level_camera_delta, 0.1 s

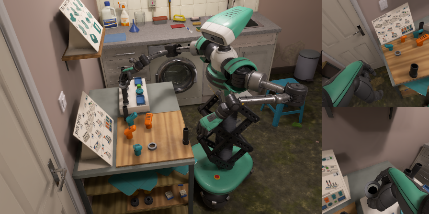R -303 903 1541, -34 83 -44, -78 1 63, 32, tips 15 14 124, 15 79 126, 6 43 69, -10 41 61, -22 40 55. L 169 887 1007, -6 98 20, 96 0 29, 29, tips 15 -16 125, 15 -77 126, 7 -44 74, -10 -41 66, -21 -39 59. Base. Camera 1118, -3 58 81, 100 6 0

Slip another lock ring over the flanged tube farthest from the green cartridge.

R500506500500500500485t501503500i501496500m500500500r500500501l500500500 L500500500500500500501t500500500m500500500r500500500l500500499 B500500500
